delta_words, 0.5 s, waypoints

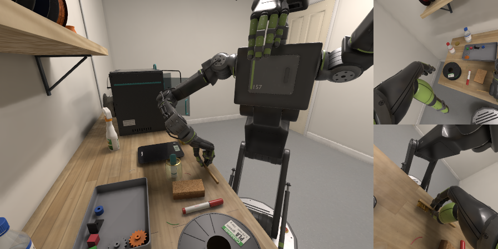R 63 403 605, 8 99 -9, 94 -4 35, 3, tips 15 38 124, 24 55 125, 6 55 125, -10 42 57, -22 41 51. L 181 -13 463, 0 100 0, 48 0 87, 96, tips 15 12 123, 21 -106 124, 4 -106 125, -13 -107 122, -28 -104 102. Camera 439, -1 35 94, 100 3 0

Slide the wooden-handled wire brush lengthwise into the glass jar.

R left 28 up 81 away 4 tipaway 21 cw 18 tipright 11 close 3t502521492i498490496m499490495r500500500l501500500 L right 0
